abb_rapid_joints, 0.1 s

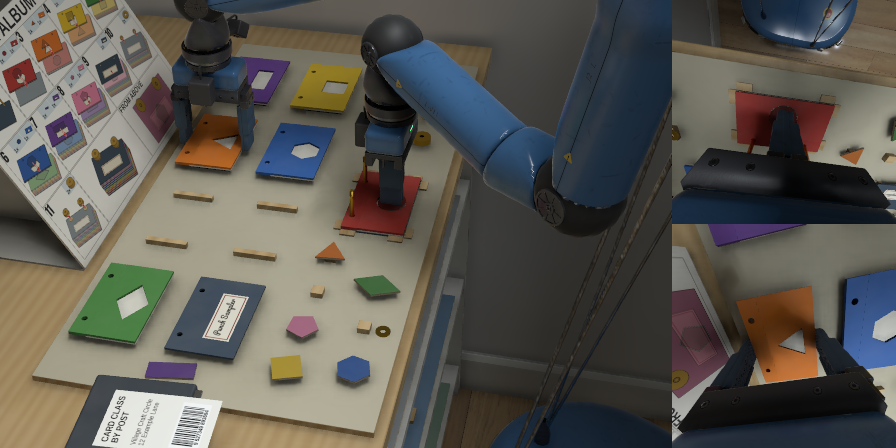R joints -11 48 29 0 -77 -80, 664 -98 30, 0 0 -100, -100 -3 0, 83. L joints -37 5 99 0 -104 38, 383 -17 32, 0 0 -100, 0 100 0, 0. Torso joints 729. Base. Camera 106 1167 918, 23 -76 -61, -96 -27 -2
T_ROB_R: MoveAbsJ [-11.5,48.1,29.3,-0.2,-77.5,-80.3], vmax, fine, tool0;
T_ROB_R: g_MoveTo 82.9;
T_ROB_L: MoveAbsJ [-37.4,4.6,99.3,0.2,-104.1,37.5], vmax, fine, tool0;
T_ROB_L: g_MoveTo 0.0;
Set_torso [729.5];
Set_base [0.0,0.0,0.0];

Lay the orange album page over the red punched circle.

T_ROB_R: MoveAbsJ [-11.5,47.8,29.9,-0.2,-77.8,-80.3], vmax, fine, tool0;
T_ROB_R: g_MoveTo 73.1;
T_ROB_L: MoveAbsJ [-37.4,4.7,100.2,0.2,-105.1,37.5], vmax, fine, tool0;
T_ROB_L: g_MoveTo 40.0;
Set_base [0.1,0.1,0.0];
